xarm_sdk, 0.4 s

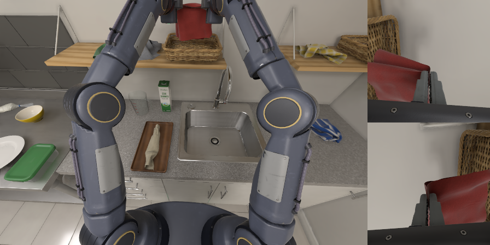R 732 -50 615, 96 22 -18, -19 0 -98, 3. L 732 66 614, 96 -21 -19, 19 0 98, 3. Base. Head 3 48. Camera 52 4 693, 67 3 -74, 5 -100 0
right.set_servo_cartesian([732.5, -50.4, 614.6, -100.4, 2.3, -77.7])
right.set_gripper_position(21)
left.set_servo_cartesian([732.3, 65.6, 614.0, 100.7, 2.2, 78.3])
left.set_gripper_position(23)
base.move(0.0, 0.0, 0.0)
head.move(3.0, 47.9)

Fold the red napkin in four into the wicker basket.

right.set_servo_cartesian([792.7, -49.6, 580.2, -96.4, 1.3, -77.5])
right.set_gripper_position(0)
left.set_servo_cartesian([791.4, 66.3, 579.4, 96.6, 1.5, 78.6])
left.set_gripper_position(26)
